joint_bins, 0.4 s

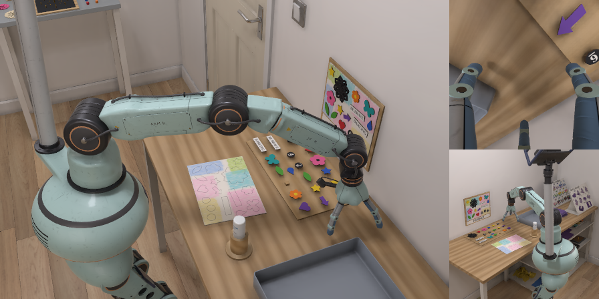R joints 43 70 42 2 56 -38, 513 -510 856, 8 -12 -99, 99 -10 9, 142, tips 0 -82 147, 71 41 147, -71 41 147. Torso joints 308. Base. Camera -396 -1043 1968, 48 59 -65, 77 -63 -1

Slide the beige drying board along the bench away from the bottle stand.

128 137 119 128 128 119 255 128 128 128 128 128 128 128 128 128 128 128 128 128
